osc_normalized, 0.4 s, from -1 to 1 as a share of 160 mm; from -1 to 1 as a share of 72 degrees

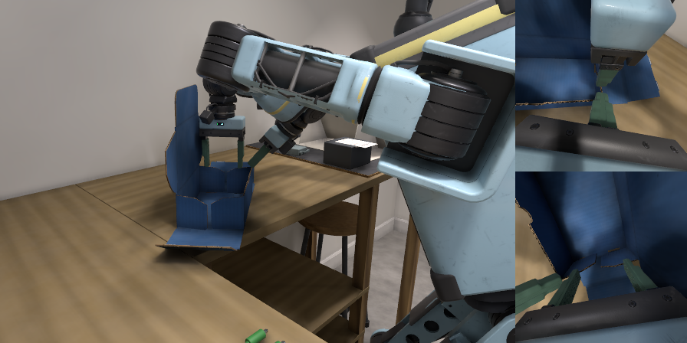R 531 -42 88, 1 0 -100, 97 25 0, 78. L 452 -59 93, 67 4 -74, 6 -100 0, 0. Base. Camera 92 812 359, 35 -89 -30, -93 -37 0

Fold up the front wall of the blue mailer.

[-0.006, -0.002, 0.000, 0.000, 0.000, 0.000, -0.28, -0.118, 0.148, 0.149, -0.016, 0.067, 0.171, 0.99, 0.000, 0.000, 0.000]
